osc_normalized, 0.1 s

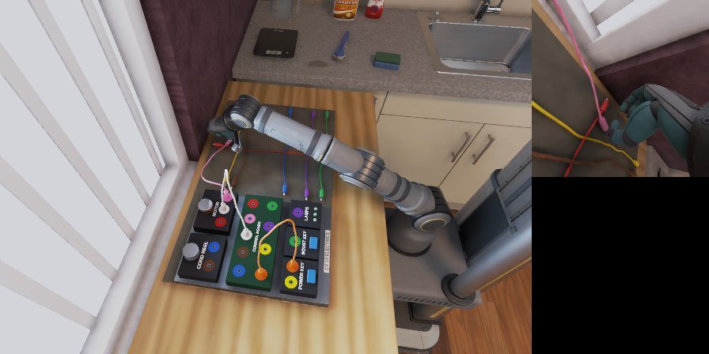R 655 -130 950, -8 -36 -93, 97 -24 1, 11, tips 14 23 90, 14 56 92, 5 37 62. Base. Camera 436 521 1623, 9 -61 -79, -99 -14 -1

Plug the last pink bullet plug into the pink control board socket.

[-0.002, 0.005, -0.018, -0.039, 0.009, 0.037, 0.73, 0.000, 0.000, 0.000, 0.000, 0.000, 0.000, 0.000, 0.000, 0.000, 0.000, 0.000, 0.000]
